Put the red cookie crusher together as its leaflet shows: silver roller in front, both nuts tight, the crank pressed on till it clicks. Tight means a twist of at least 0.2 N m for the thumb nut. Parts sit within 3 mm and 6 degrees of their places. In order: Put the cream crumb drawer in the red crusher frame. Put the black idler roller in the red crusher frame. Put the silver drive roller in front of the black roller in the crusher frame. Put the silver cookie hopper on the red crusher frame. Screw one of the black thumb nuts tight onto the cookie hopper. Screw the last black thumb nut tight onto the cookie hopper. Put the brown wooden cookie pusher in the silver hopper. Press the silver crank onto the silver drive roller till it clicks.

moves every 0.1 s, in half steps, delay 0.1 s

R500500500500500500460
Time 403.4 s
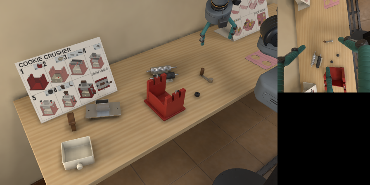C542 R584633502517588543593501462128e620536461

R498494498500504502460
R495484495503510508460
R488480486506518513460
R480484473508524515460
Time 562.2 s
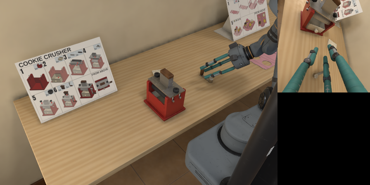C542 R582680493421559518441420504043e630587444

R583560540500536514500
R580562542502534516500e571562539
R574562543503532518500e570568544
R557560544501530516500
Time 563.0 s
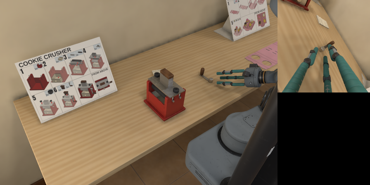C542 R607703509424541550466409522043e656615459

hold
hold
hold
hold
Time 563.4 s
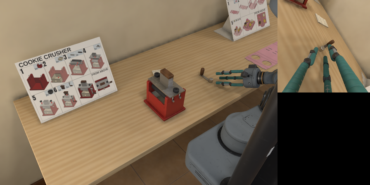C542 R607703510425541552466409523043e656616460

R485506510500500502500
R471514521
R464518526
R465518524
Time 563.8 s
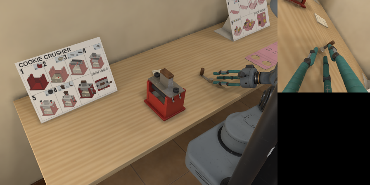C542 R603705513424540551467408523043e654617462

R471516519
R478512514
R489506508
hold
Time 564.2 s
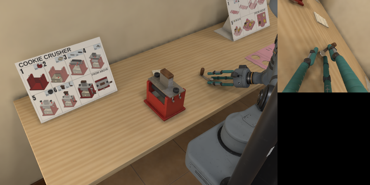C542 R597708517424540551467408523043e649620468

hold
R500500500500502500475
R500500500
hold
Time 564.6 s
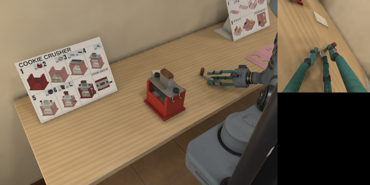C542 R597708517425540552467409523039e649620468

hold
hold
hold
hold
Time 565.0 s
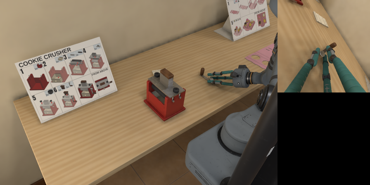C542 R597708517425540552467409523028e648620468

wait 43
R500496500
R500480500
R500466500
R500464500
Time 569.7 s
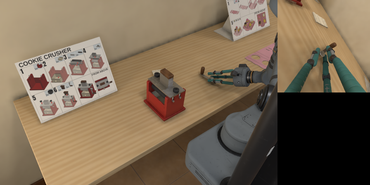C542 R597706517425541552467409523028e648619467

R500472500
R498486500
hold
R500500500
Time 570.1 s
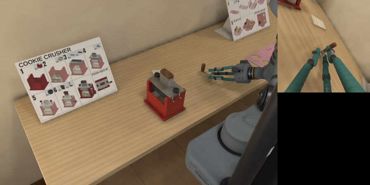C542 R597701517425541552467409523028e647613465

hold
hold
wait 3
R492486499493498497500
R479474497485496492500
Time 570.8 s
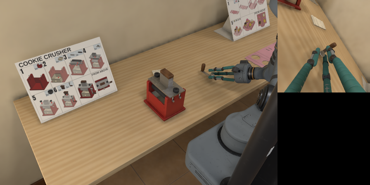C542 R597701517425540552467409523028e647614465

R457470497476494488500
R438472494472494486500
R428476493467494485500
R426480493467494485500
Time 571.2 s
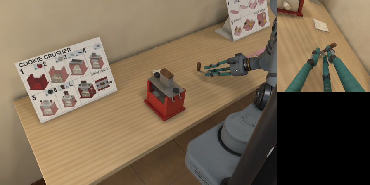C542 R589695516427554542459416536028e636601463

R426482493467496483500
R426484493467498483500
R426486493469498483500
R426488493469498483500
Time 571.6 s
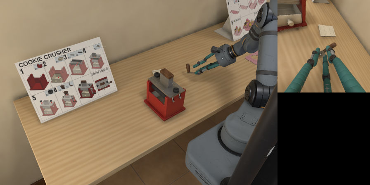C542 R573691514434571523447434553028e618591461

R426490491469498481500
R426490491468498479500
R423490490468500479500
R425492489470500478500
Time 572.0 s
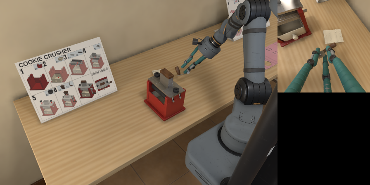C542 R557689512445583504438456565028e601589464

R425494487472500478500
R427494487472500476500
R427496487472500476500
R427496487472500476500
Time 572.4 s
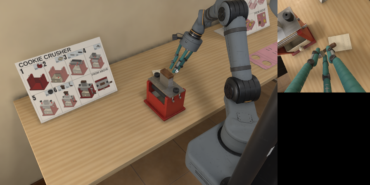C542 R541687509460590484432483571028e583593470

R427496485474500476500
R427498483476500473500
R428500479476500473500
R432502478476498475500
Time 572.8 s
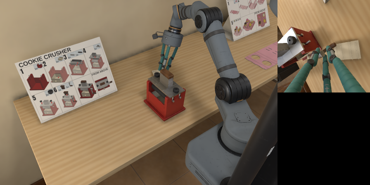C542 R526686506478591466432511572028e564605479

R446504476478498479500
R462508476483498482500
R478508475488500488500
R490510477491500491500
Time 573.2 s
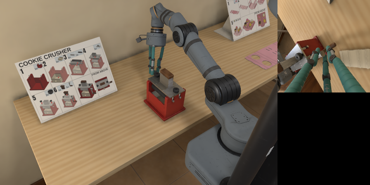C542 R514687502494588452435533568028e545625484

R502506486
R503502495498498498500
hold
hold
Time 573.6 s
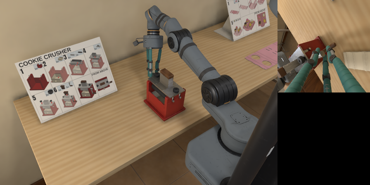C542 R513688499498586449436538567028e542630484

hold
hold
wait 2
R500500500
hold
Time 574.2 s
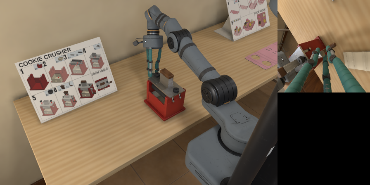C542 R513688499498586449436538567028e541630484

hold
hold
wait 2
R505500495500502498500e503470491
R507502491502504500500
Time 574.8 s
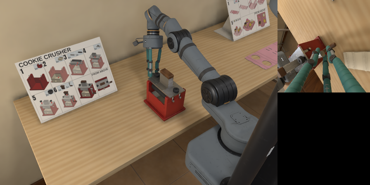C542 R513688499498586449436538567028e541630484

R502500490
R503498491
R505498493502502500500
R507500491
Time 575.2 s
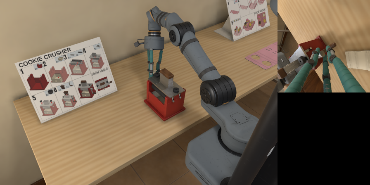C542 R514688496497586450437538568028e542620481

R507500491500500500500
R505498493
hold
R500500498
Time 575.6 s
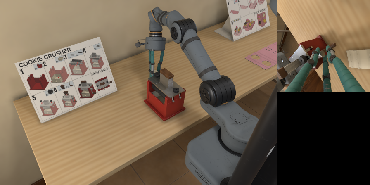C542 R515688495497587450438537569028e543616479

hold
hold
hold
R503500495
R506500489
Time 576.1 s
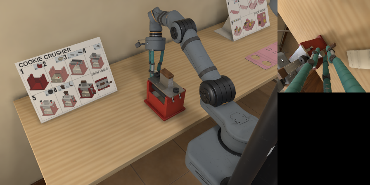C542 R515688495497586450438537569028e543615479

R508498487
R508498489
hold
R503500495
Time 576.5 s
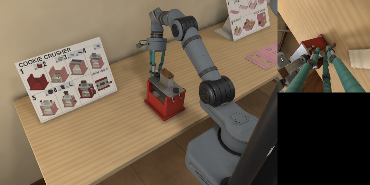C542 R517688493497587450437537569028e544611477

hold
hold
R500500502
R497500505
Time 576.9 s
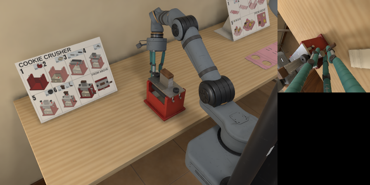C542 R517688493497587450437537569028e544611477

R495500507
hold
R498500502
hold
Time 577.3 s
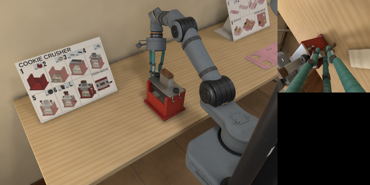C542 R517688493497586450438538568028e544613478

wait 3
R498500502500500500500
R500500500500500500514
R500500500500500500513
hold
hold
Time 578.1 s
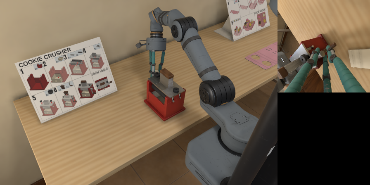C542 R517688493497586450438538568033e544613478

R500496502
R502482510
R503466520
R502452524509500507500
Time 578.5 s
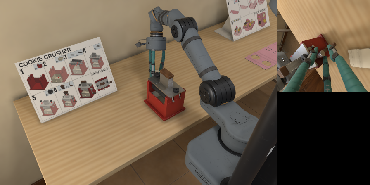C542 R517687494497586450438538568041e544614479

R504444524516500512500
R505436519523500517500
R505434519527500518500
R503440520527500516500
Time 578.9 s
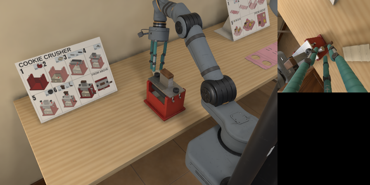C542 R517675499490591459435525572041e548606475

R502450516522500513500
R502466512516500510500
R501480508509500505500
R501490504
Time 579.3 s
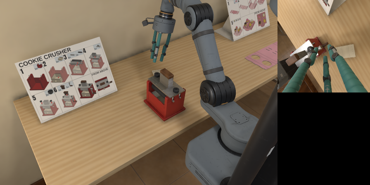C542 R518664502481595475434506574041e554594466

hold
R500500500500500500500
hold
hold
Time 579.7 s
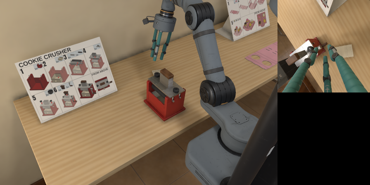C542 R518663503480595476434505575041e554593465

hold
hold
hold
hold
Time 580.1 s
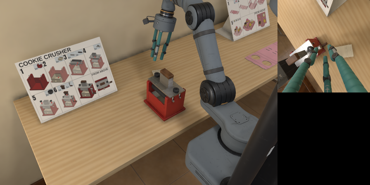C542 R518663503480595476434505575041e554593465

hold
hold
hold
hold
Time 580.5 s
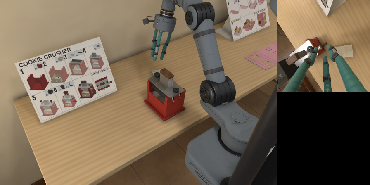C542 R518663503480595476434505575041e554593465

done
